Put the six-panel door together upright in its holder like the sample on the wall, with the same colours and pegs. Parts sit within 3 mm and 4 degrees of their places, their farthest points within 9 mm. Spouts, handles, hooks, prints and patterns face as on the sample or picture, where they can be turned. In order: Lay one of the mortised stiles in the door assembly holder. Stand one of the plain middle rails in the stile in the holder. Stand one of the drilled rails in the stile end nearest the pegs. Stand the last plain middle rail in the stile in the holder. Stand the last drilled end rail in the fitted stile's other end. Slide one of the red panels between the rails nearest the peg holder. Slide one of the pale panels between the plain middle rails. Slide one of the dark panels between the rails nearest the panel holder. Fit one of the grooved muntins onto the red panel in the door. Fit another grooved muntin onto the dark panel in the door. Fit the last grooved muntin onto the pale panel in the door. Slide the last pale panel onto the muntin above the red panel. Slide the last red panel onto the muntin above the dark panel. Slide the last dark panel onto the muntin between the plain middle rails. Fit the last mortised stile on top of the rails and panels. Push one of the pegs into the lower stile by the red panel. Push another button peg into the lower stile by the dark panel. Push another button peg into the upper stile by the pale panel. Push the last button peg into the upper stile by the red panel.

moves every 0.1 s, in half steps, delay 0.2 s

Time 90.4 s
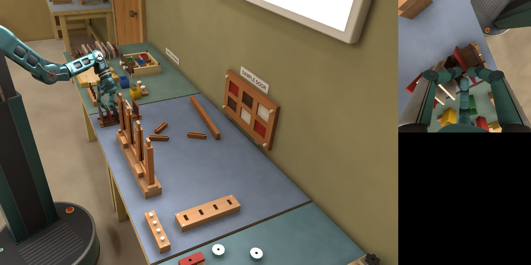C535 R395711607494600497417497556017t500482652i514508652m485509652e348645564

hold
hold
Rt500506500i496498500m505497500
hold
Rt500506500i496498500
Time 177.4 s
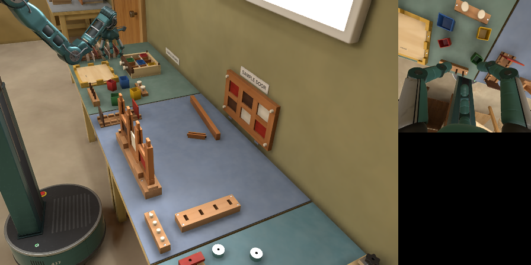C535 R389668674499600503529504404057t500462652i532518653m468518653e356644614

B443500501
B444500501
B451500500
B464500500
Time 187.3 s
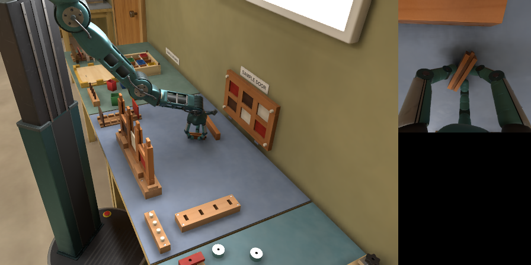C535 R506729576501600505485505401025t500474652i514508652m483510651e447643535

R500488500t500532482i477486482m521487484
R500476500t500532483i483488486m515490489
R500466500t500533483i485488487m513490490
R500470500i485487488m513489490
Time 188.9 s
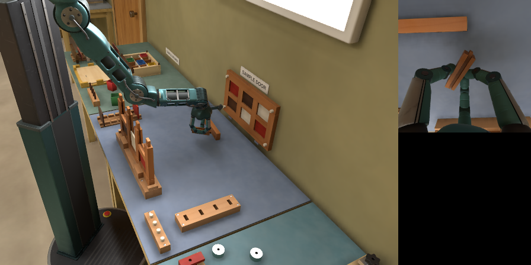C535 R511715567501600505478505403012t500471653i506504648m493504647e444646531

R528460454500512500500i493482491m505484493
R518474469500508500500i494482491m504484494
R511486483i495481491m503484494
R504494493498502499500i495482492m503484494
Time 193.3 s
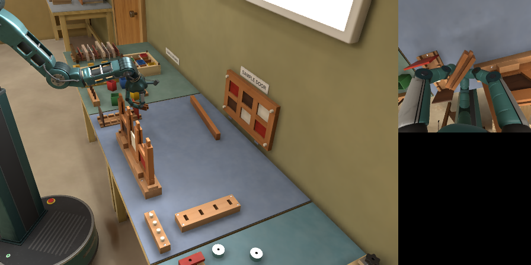C535 R436694586499600504462503408013t500472652i507504648m493504647e365644555

R522420415498536504500i495482492m502483494
R515424411499534502500i495482492m502483494
R507430405497534501500i495482492m502483494
R498436401498532499500i495482492m502483494
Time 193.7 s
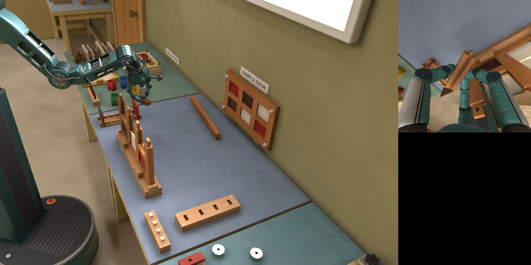C535 R441677570497600504439502421013t500472652i507504648m493504647e370642549

R491444397498532499500i495482492m502483494
R488448394499530497500i495482492m502483494
R487456393499530497500i495482492m502483494
R484466394497528496500i495482492m502483494
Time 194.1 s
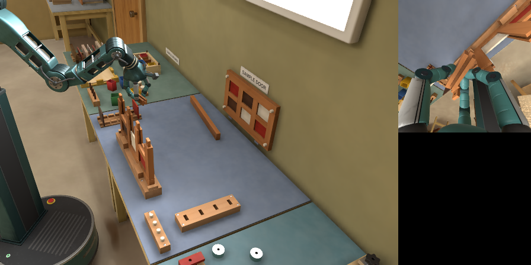C535 R441664549499600504422502437013t500472652i507504648m493504647e371641541

R485480405496524498500i495482492m502483494
R488498425496518498500i495482492m502483494
R492510453498512499500i495482492m502483494
R495516479i495482492m502483494
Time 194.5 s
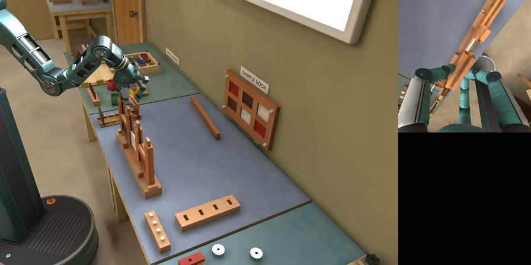C535 R438658529502600503412503453013t500472652i507504648m493504647e370641533

R500516496i495482492m502483494
R502512501i495482492m502483494
R501508503i495482492m502483494
Ri495482492m502483494
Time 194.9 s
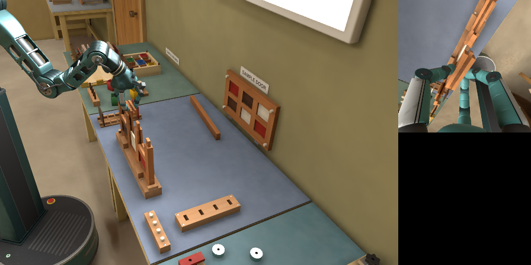C535 R437661524503600502410503456013t500472652i507504648m493504647e368642530

R500500500i495482492m502483494
Ri495482492m502483494
Ri495482492m502483494
R500502500502500501500i495482492m502483494
R503504499504500504500i495482492m502483494
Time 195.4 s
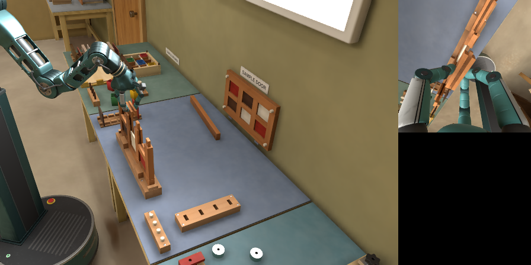C535 R437662524503600502410503456013t500472652i507504648m493504647e367642531

R504506500507500508500i495482492m502483494
R505506498509500509500i495482492m502483494
R503508499510500507500i495482492m502483494
R504506500510498507500i495482492m502483494
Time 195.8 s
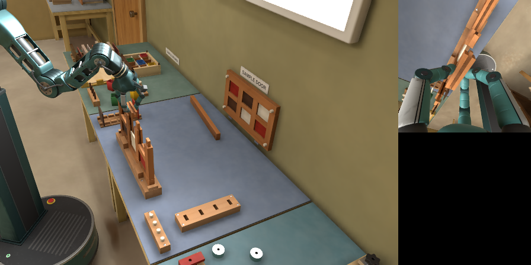C535 R437663525499600506410501456013t500472652i507504648m493504647e369641530

R504510500508498506500i495482492m502483494
R503514499i495482492m502483494
R501514498502500501500i495482492m502483494
R501512498i495482492m502483494
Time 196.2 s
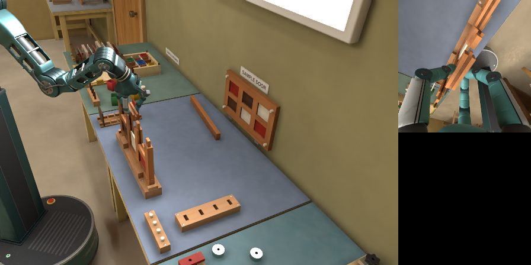C535 R438665525494599512411500455013t500472652i507504648m493504647e371639528

R502508496i495482492m502483494
R503504495i495482492m502483494
R503502495498500499500i495482492m502483494
R501504498495500497500i495482492m502483494
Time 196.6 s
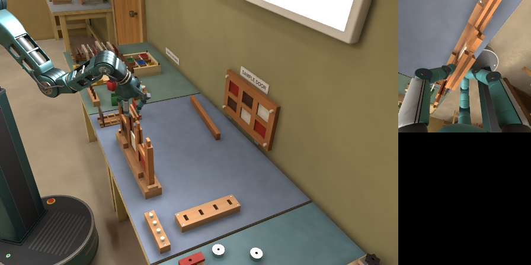C535 R438667524494599513410500455013t500472652i507504648m493504647e370639528

R499506502489500495500i495482492m502483494
R499506502489500495500i495482492m502483494
R499508502489500495500i495482492m502483494
R498508504489500495500i495482492m502483494
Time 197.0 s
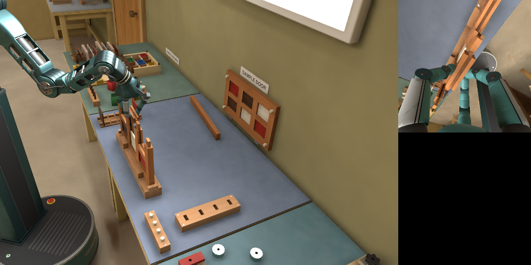C535 R439668524496600508411500455013t500472652i507504648m493504647e369640529

R496514503i495482492m502483494
R496524503496500498500i495482492m502483494
R498538504i495482492m502483494
R498550504i495482492m502483494
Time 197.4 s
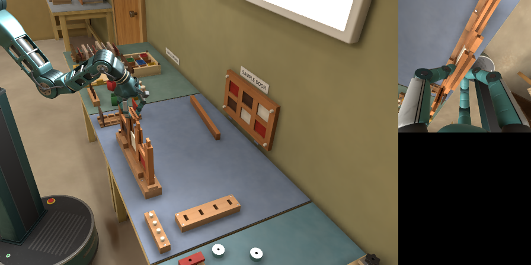C535 R438669524500600502410500455013t500472652i507504648m493504647e367642531

R499558502i494482492m502483494
R497568501i494482492m502483495
R496574503500502504500i494482491m502483494
R499574502i494482491m502483494
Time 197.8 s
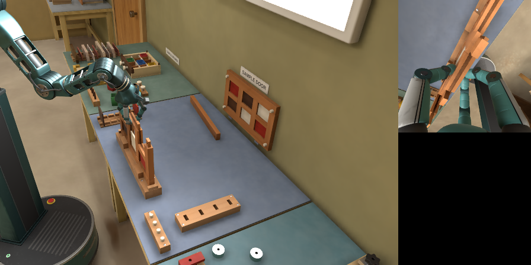C535 R438678524500600501410501456013t500472652i507504648m493504647e364644532

R499568502i494482491m502483494
R497554501i494482492m502483494
R497540501i494482492m503482494
R497536501i494482492m503482494
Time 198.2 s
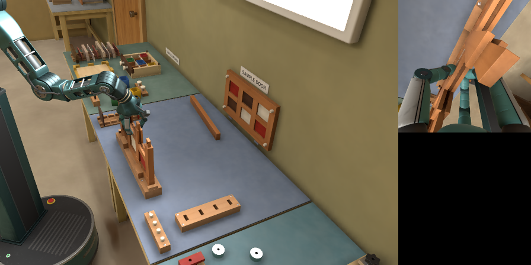C535 R438690524499600501410500456013t500472652i507504648m493504647e361646533

R497530501i494482492m503482494
Ri494482492m503482494
Ri494482492m503482494
R497514501501500503500i494482492m503482494
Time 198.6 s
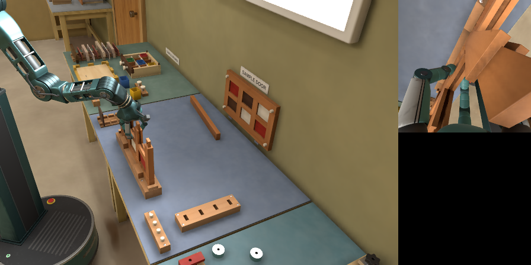C535 R438694524500600501410500456013t500472652i507504648m492504648e360647533

Ri494482492m503482494
Ri494482492m503482494
Ri494482492m503482494
R499512502t500519492i495493496m503493497
R499508502t500499500i499500500m501500500
R499504502i501500500m499500500
R499498502t500499500i502501500m498501500
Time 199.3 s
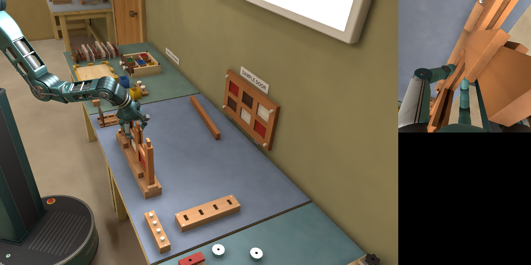C535 R438694524500600501410501456013t500472652i507504648m492504648e360647533

R499490502t500499500i503501500m497501500
R499480502t500499499i503502500m497502500
R500468500t500492500i515509503m485509503
R500454500t500488500i522513504m477513504
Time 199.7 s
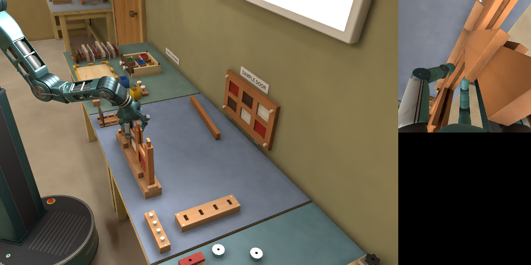C535 R438693524499600501410500456018t500468653i509505648m491505648e360647533

R500436500t500491500m481511503
R499418502t500497500m489507502
R495412515501494503500t500502500
R487416536500486504500t500504500m498501501
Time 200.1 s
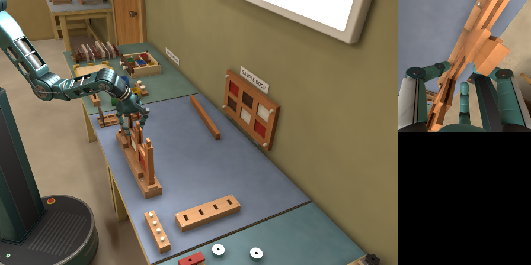C535 R438684524499600501410500456053t500458652i527516652m472516651e362646533

R480428562500478509500t500504500
R478442583501472512500
R479460599503470513500
R480476606503468513500
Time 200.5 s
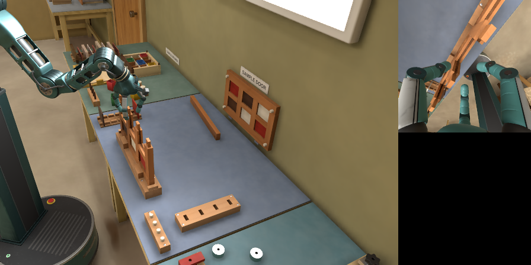C535 R436667531496600501414498449058t500461652i532518652m468518652e367643534

R481492609502468510500
R480504611502468510500
R478516607503470508500
R475530604504470506500
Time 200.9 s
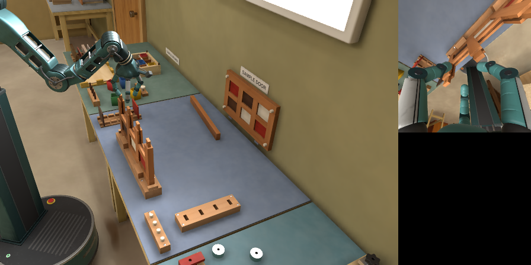C535 R432661552488599500428492431057t500463652i532518652m468518652e372641542

R474542601504470504500
R474550597504470502500
R471556593503470499500
R469562589504472497500
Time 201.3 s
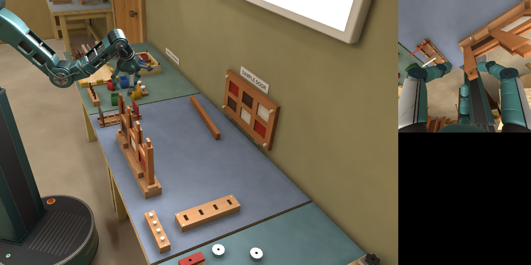C535 R427667574484599499445490417057t500463652i532518652m468518652e370641552

R468566587504472497500
R467568584504472496500
R466570581503472495500
R465572579503472495500
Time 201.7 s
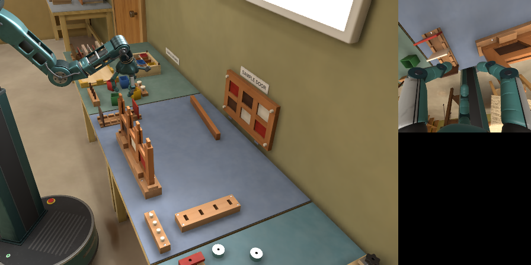C535 R421679593485599497464491407057t500463652i532518652m468518652e364644559

R465572574504472493500
R468572569504476493500
R472568555503480495500
R480558539502486496500
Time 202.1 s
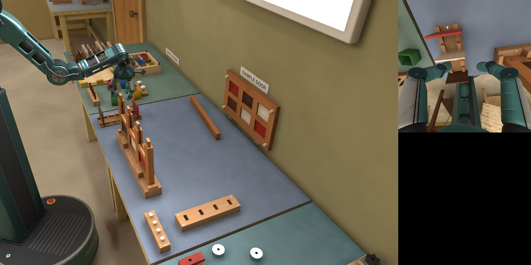C535 R414694609489599496483494402057t500463652i532518652m468518652e359646565

R489544521502492496500
R496528509
R499516502
R500508500
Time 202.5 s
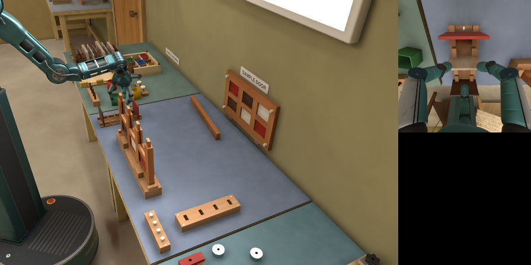C535 R410706618493600495494495400057t500463652i532518652m468518652e357646568

R501504498
hold
hold
hold
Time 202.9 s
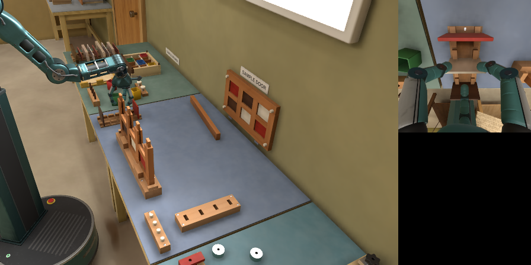C535 R410709618493600496494495400057t500463652i532518652m468518652e357646568

R498500499t500505500i496498500m505497500
Rt500511500i491495500m510494500
Rt500512500i490494500m510494500
Rt500512500i490494500m511494500
Rt500503499i497498499m504498498
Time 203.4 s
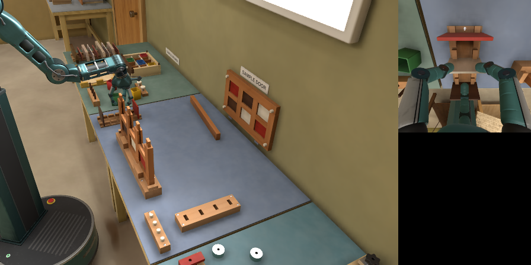C535 R410709618493600496494495400045t500470652i527516652m474515653e357646568

Rt500511496i486492494m515491493
Rt500503500i497498500m503498500
Rt500505499i494496498m506496498
Rt500512495i485492492m514492492
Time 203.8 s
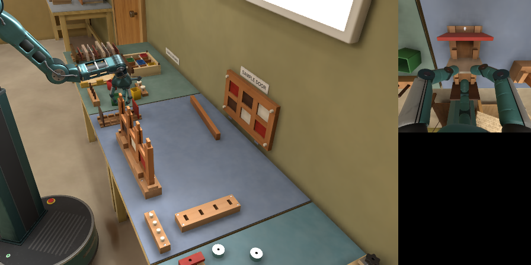C535 R410709618493600496494495400020t500480650i516509650m485509649e357646568

Rt500499501i501501501m499501501
R500508500502500501500t500505499i494496498m506497498
R501520498t500492504i509505506m490506506
R502526496503500499500
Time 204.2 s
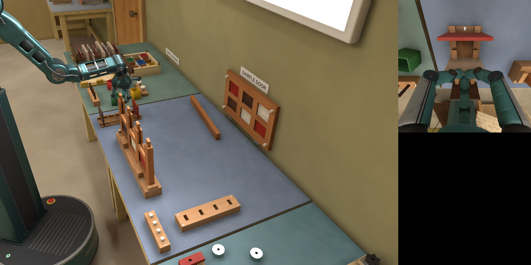C535 R410709618493600496494495400006t500486649i509505648m491505648e357646568

R501524498
R500516500
hold
hold
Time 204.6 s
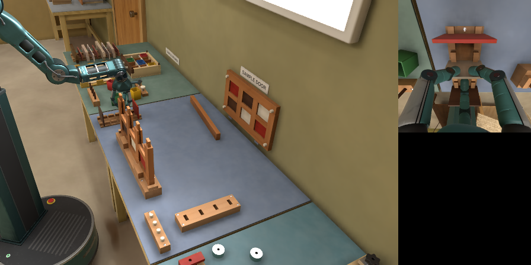C535 R410714618493600497494497400021t500481652i516509652m484509652e357646567

hold
Rt500504500i496498500m503498500
hold
Rt500504500i496497500m504498500
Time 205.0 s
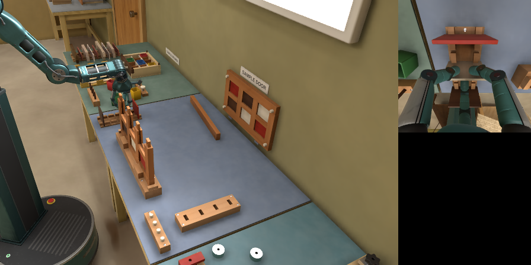C535 R410714618493600497494497400022t500480652i516509652m483510652e357646568

Rt500504500i495497500m504498500
Rt500504500m504498500
Rt500504500i495497500m504498500
Rt500504500i500500499m499500500
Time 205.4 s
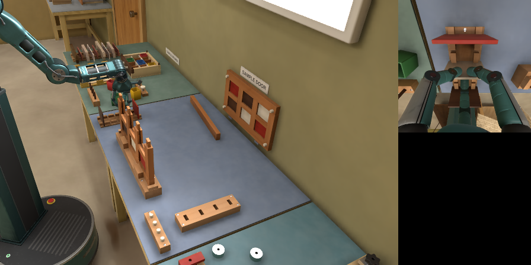C535 R410714618493600497494497400012t500486652i512507653m487507652e357646568

Rt500505500i500500499
Rt500505500
Rt500505500
Rt500502500m502499499
